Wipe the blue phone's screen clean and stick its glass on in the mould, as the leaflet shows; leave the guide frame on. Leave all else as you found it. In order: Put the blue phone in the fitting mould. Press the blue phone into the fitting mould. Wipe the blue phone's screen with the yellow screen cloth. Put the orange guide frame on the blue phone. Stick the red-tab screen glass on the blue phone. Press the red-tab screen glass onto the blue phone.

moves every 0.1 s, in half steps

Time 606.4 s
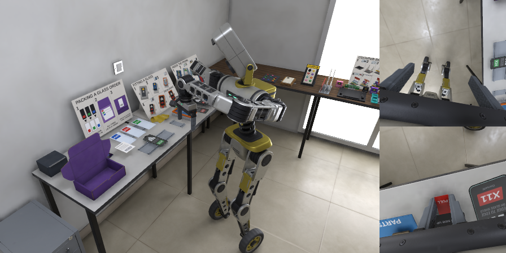C532 R543751740500600500447500415025e511653690 L496668527500600500445500584110e549624480

R490442484
R473458460
R458480435
R449494424
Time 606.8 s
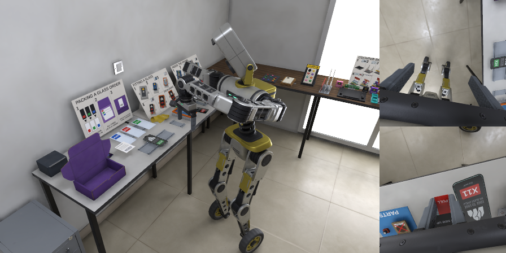C532 R537740731500600501447501415025e496652682 L496668527500600500445500584110e549624480

R448498420
R450500421
R451502425
R462502440
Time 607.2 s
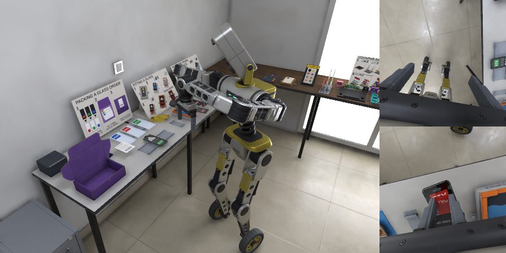C532 R526740715500600501447501415025e482651668 L495668527500600500445500584110e549624480

R474500458
R486500480
hold
hold
